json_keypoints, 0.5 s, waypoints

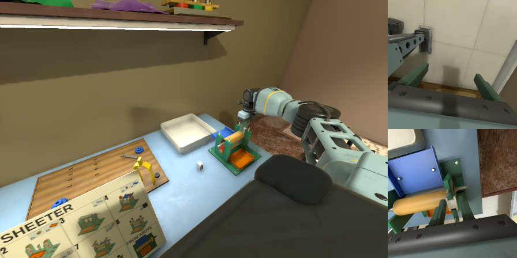R 462 -658 982, -1 0 -100, 1 -100 0, 31. L 14 323 417, -1 0 -100, 2 100 0, 110. Base. Camera 107 -49 1442, 67 -46 -59, -57 -82 0
{"right": {"points": [462.3, -657.3, 1102.3, 461.3, -632.0, 982.2, 461.8, -683.4, 982.4]}, "left": {"points": [15.0, 324.0, 537.1, 15.1, 388.4, 416.8, 12.8, 258.4, 417.4]}, "base": [0.0, 0.0, 0.000]}

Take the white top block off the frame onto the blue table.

{"right": {"points": [462.2, -657.3, 1102.1, 461.4, -641.2, 982.0, 461.7, -674.3, 982.1]}, "left": {"points": [14.9, 324.0, 537.1, 14.9, 388.5, 416.8, 12.7, 258.5, 417.4]}, "base": [-0.1, 0.1, 0.000]}
